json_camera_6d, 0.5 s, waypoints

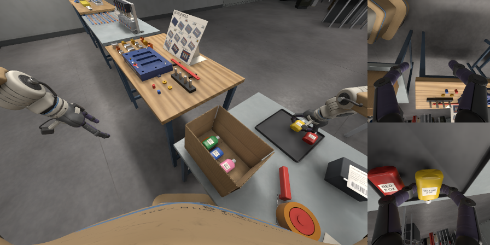R 633 15 674, 20 31 93, -53 -76 37, 41, tips 0 -29 146, 0 29 146. L -331 21 488, 19 39 90, -71 -58 40, 80, tips 0 48 146, 0 -48 147. Base. Head 0 52. Camera 589, 0 -61 -79
{"right": {"position": [0.633, 0.015, 0.674], "rotation": [-0.825, 0.565, -0.010, -0.527, -0.763, 0.373], "gripper": 0.041, "thumb": [0.000, -0.029, 0.146], "index": [0.000, 0.029, 0.146]}, "left": {"position": [-0.331, 0.021, 0.488], "rotation": [-0.678, 0.716, -0.167, -0.710, -0.578, 0.404], "gripper": 0.080, "thumb": [0.000, 0.048, 0.146], "index": [0.000, -0.048, 0.147]}, "base": [0.000, 0.000, 0.000], "head": [-0.001, 0.908]}

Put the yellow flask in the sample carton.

{"right": {"position": [0.473, -0.010, 0.552], "rotation": [-0.828, 0.554, -0.092, -0.536, -0.732, 0.420], "gripper": 0.026, "thumb": [0.000, -0.015, 0.143], "index": [0.000, 0.009, 0.141]}, "left": {"position": [-0.331, 0.021, 0.488], "rotation": [-0.677, 0.717, -0.166, -0.710, -0.577, 0.404], "gripper": 0.080, "thumb": [0.000, 0.048, 0.146], "index": [0.000, -0.048, 0.147]}, "base": [0.000, 0.000, 0.000], "head": [-0.004, 0.909]}
